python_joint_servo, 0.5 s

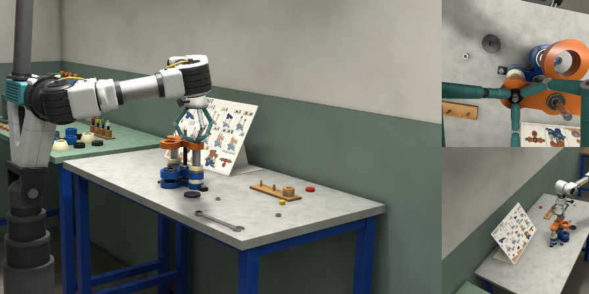R joints 107 32 -94 102 100 -90 -1, 605 -80 150, 0 0 -100, 33 95 0, 18, tips 0 -14 166, 15 8 167, -14 8 167. Torso joints 282. Base. Camera -711 -2015 644, 58 79 -21, 81 -59 1
arm.servo_j([1.874, 0.554, -1.647, 1.777, 1.750, -1.566, -0.022])
arm.gripper.move(0.018)
arm.move_thumb(0.000, -0.014, 0.166)
arm.move_index(0.015, 0.008, 0.167)
arm.move_middle(-0.014, 0.008, 0.167)
torso.move(0.282)
base.move(0.000, 0.000, 0.000)

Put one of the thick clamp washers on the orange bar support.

arm.servo_j([1.883, 0.547, -1.643, 1.779, 1.757, -1.576, -0.004])
arm.gripper.move(0.021)
arm.move_thumb(0.000, -0.015, 0.166)
arm.move_middle(-0.015, 0.009, 0.167)
